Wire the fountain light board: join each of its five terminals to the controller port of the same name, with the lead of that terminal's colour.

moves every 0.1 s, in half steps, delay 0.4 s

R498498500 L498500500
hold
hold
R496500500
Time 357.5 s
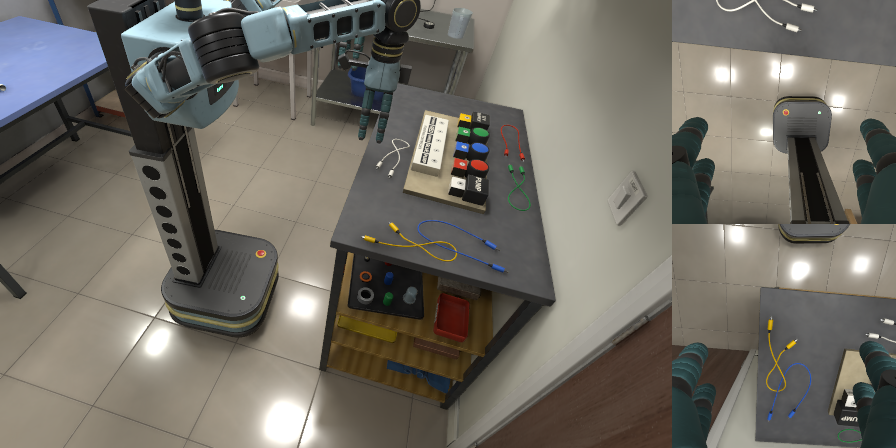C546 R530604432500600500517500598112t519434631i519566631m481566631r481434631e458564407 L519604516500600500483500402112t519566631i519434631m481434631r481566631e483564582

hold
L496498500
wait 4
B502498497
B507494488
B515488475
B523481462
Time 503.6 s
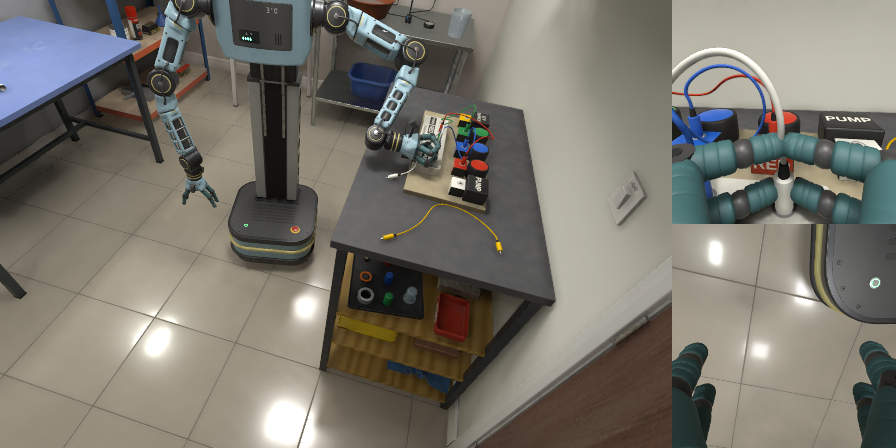C546 R376791554500600500600500495112t519434631i519566631m481566631r481434631e363662569 L600668500598503480480500402000t519505607i519494606m481489607r481511608e574622567

L474496508t500508501i500490501r500507501
L455494513t500503500i500496500m500497500r500503500
L441494514
L437494514500500504500i500501500r500499500
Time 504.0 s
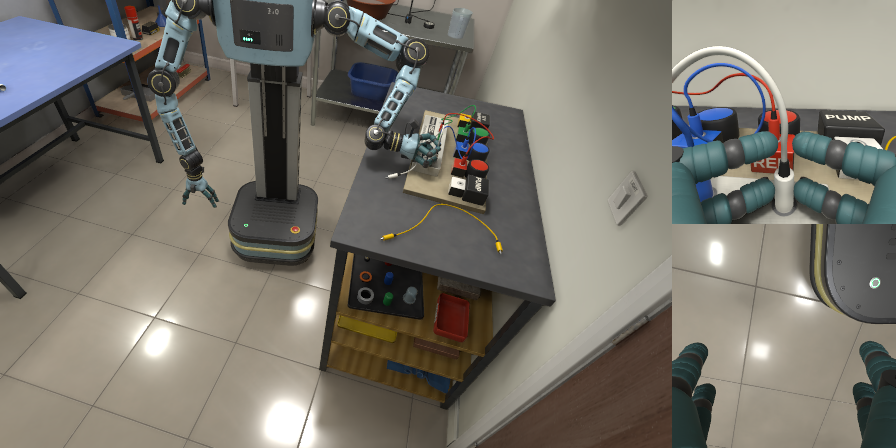C546 R377791554500600500600500495112t519434631i519566631m481566631r481434631e363662569 L600668500598503480480500402013t519515609i519486608m481485608r481516609e574622567

L441494512503500510500e494516502
L445494510503500516500e492534523
L447490510506498528500e496530530
L446484508509498543500e502508524
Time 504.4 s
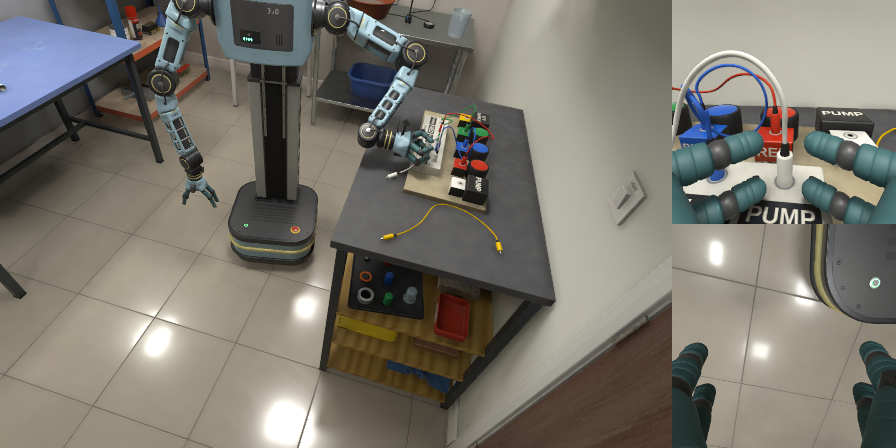C546 R377791554500600500600500495112t519434631i519566631m481566631r481434631e363662569 L593667502598503479479500402024t519520609i519479609m481480609r481520609e574623567

L452476499512500557500
L457470487515500567500
L461464461517500577500
L463458436518498587500e504468474
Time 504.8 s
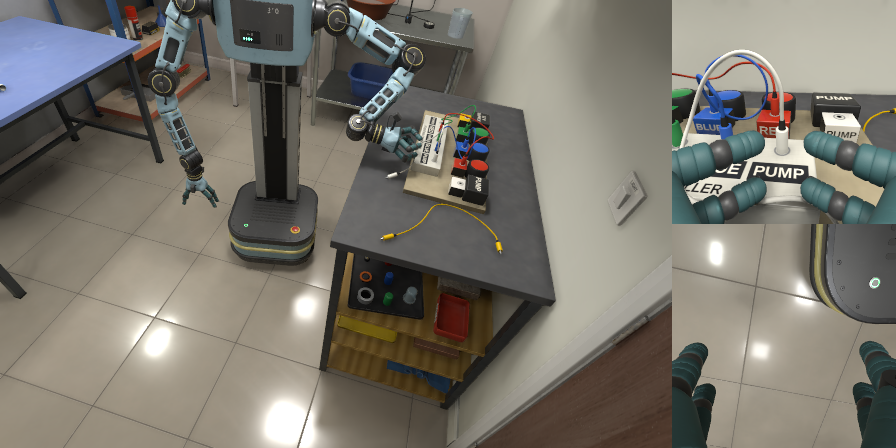C546 R377791554500600500600500495112t519434631i519566631m481566631r481434631e363662569 L583667503597515480480500402024t519520609i519480609m481480609r481520609e573627569

L465472436511488571500e491500457
L469496452505476544500e478528445
L476516474502468522500e472536446
L485522487501464514500e475528454
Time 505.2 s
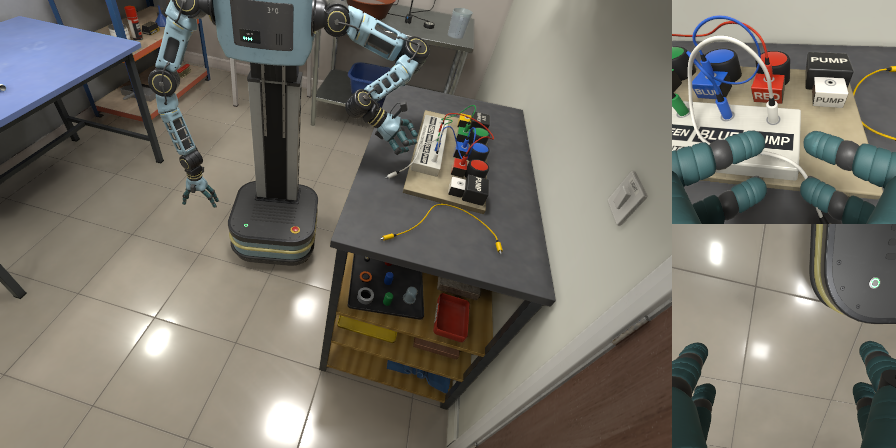C546 R377791554500600500600500495112t519434631i519566631m481566631r481434631e363662569 L576663500583553484480501402024t519520609i519480609m481480609r481520609e575621570

L494524494500464524500e488504471
L498526498497466538500e501484488
L502528500496474550500e515466507
L502530502494484559500e519462521
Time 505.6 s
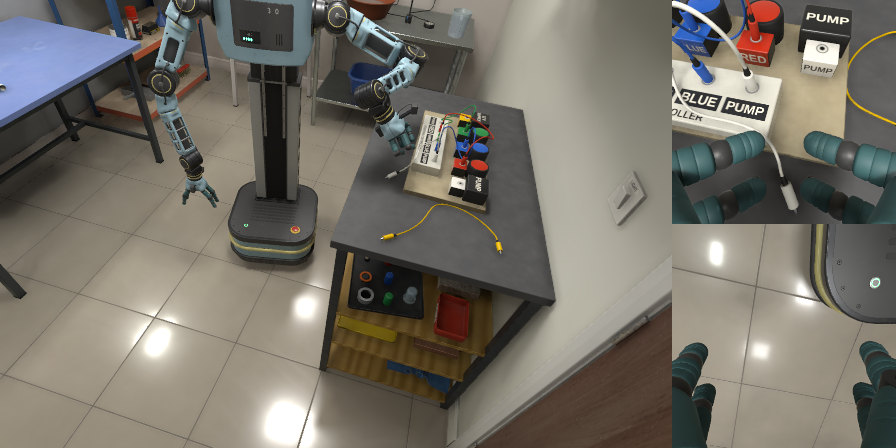C546 R377791554500600500600500495112t519434631i519566631m481566631r481434631e363662569 L571663492568573496493501400024t519520609i519480609m481480609r481520609e572624562

L500538502494492555500e518470527
L498546500493496543500
L498546500494498526500
L498540500497500514500
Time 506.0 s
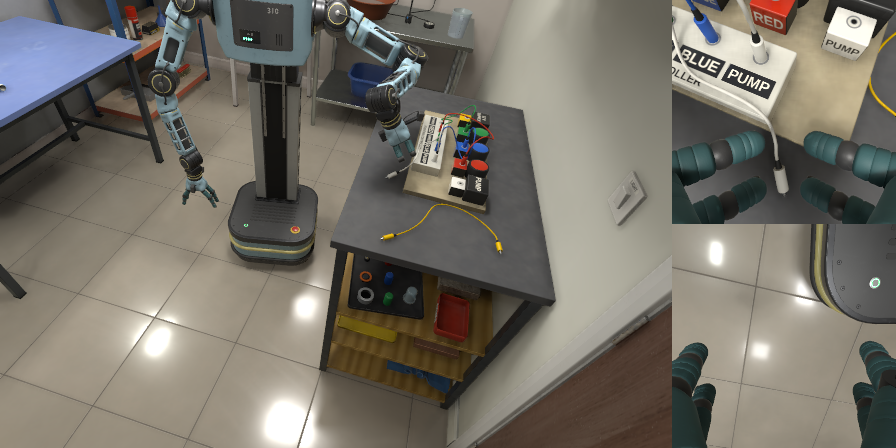C546 R377791554500600500600500495112t519434631i519566631m481566631r481434631e363662569 L571668491550586506511500401024t519520609i519480609m481480609r481520609e571623559

L498528500
hold
L498504502
hold
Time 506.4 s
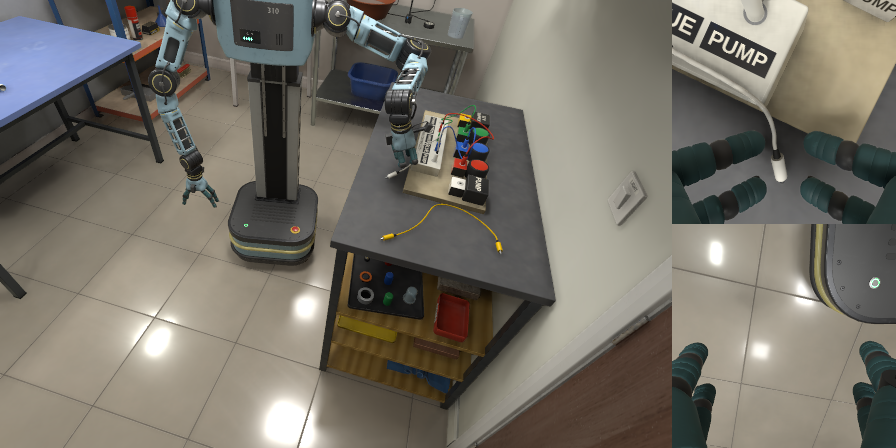C546 R377791554500600500600500495112t519434631i519566631m481566631r481434631e363662569 L570676491529596504514500401023t519520609i519480609m481480609r481520609e574619563

hold
hold
L496504506501490492500
L495510508503482484500
L491516513505474480500
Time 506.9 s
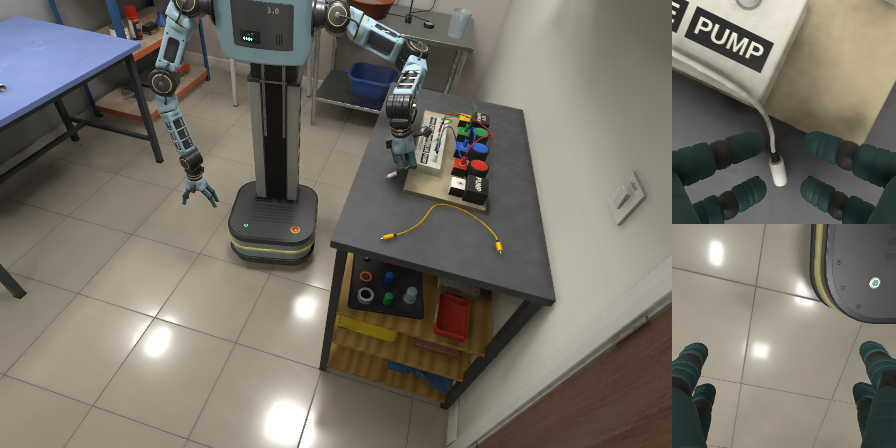C546 R377791554500600500600500495112t519434631i519566631m481566631r481434631e363662569 L570678491527596504514500401023t519520609i519480609m481480609r481520609e574620563

L491518513504472478500
L495526510
L496536506
L498538504
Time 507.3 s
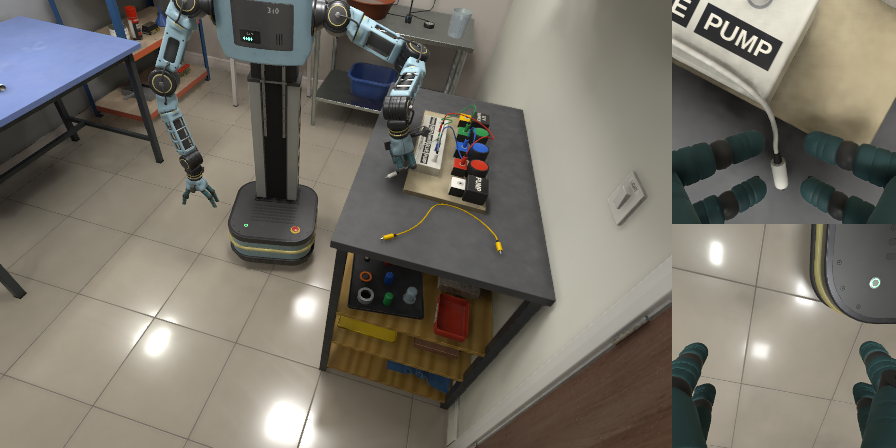C546 R377791554500600500600500495112t519434631i519566631m481566631r481434631e363662569 L570679492532595507520500402023t519520609i519480609m481480609r481520609e573621562

L500534504
L500524502
hold
L498506502
